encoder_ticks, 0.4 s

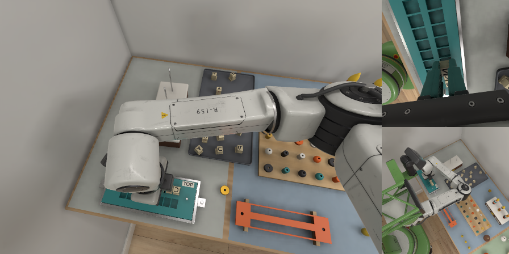R joints 7 69 -101 111 -114 89 16, 550 302 861, 0 -1 -100, 100 1 0, 15. Torso joints 451. Base. Head 11 64. Camera 503 207 1350, 43 8 -90, 19 -98 0
2123,2828,903,3312,755,3056,2231,15,451,0,0,2048,2172,2779

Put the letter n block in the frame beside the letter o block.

2126,2823,896,3309,749,3050,2230,8,451,0,0,2048,2174,2778
